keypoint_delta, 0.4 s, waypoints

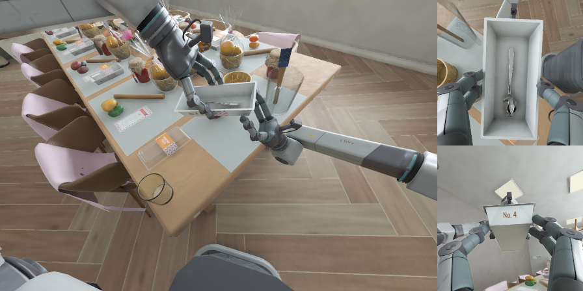R 47 253 277, -59 -80 11, 21 -3 98, 70, tips 0 -44 146, 12 45 147, -12 41 147. L -35 230 295, 47 88 -4, -20 7 -98, 77, tips 0 50 146, 12 -46 147, -12 -43 147. Camera 1212, -8 83 55, 100 10 0

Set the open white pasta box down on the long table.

R500500500496501487502500512t500494500i500505500m500508500 L412507545524500551450509521t500491500i500509500m500509500
